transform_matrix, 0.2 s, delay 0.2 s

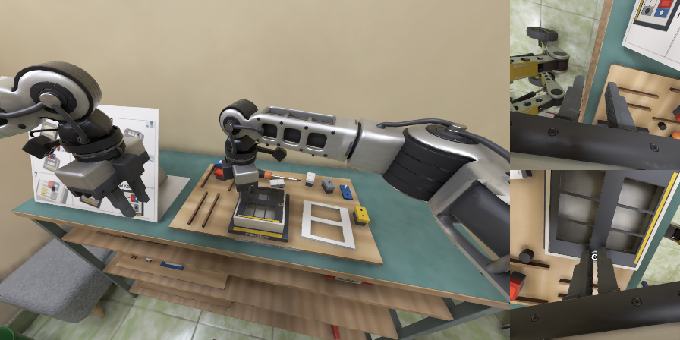R 429 96 874, 0 1 -100, -91 -41 0, 8. L 311 288 942, 0 1 -100, 100 -1 0, 28. Base. Camera 125 14 1203, 78 13 -61, 17 -99 0
right matrix: 0.413 -0.911 -0.004 0.429 -0.910 -0.414 0.010 0.096 -0.010 0.000 -1.000 0.874; gripper: 0.008
left matrix: 0.011 1.000 -0.001 0.311 1.000 -0.011 0.005 0.288 0.005 -0.001 -1.000 0.942; gripper: 0.028
base: 0.000 0.000 0.000

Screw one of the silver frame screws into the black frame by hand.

right matrix: -0.521 -0.853 -0.005 0.430 -0.853 0.521 0.012 0.095 -0.008 0.011 -1.000 0.874; gripper: 0.000
left matrix: 0.011 1.000 -0.001 0.311 1.000 -0.011 0.006 0.287 0.006 -0.001 -1.000 0.943
